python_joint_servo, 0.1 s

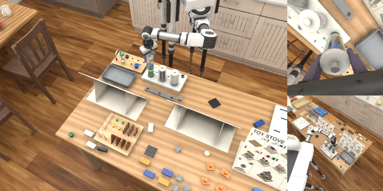R joints 7 110 82 112 68 90 -140, 417 -402 1059, -1 0 -100, 34 -94 -1, 55. Torso joints 662. Base. Camera 1521 -589 2249, -56 6 -82, 21 97 -8
arm.servo_j([0.121, 1.918, 1.426, 1.949, 1.189, 1.572, -2.443])
arm.gripper.move(0.055)
torso.move(0.662)
base.move(0.000, 0.000, 0.000)

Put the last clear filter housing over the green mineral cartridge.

arm.servo_j([0.123, 1.892, 1.473, 1.975, 1.232, 1.532, -2.454])
arm.gripper.move(0.045)
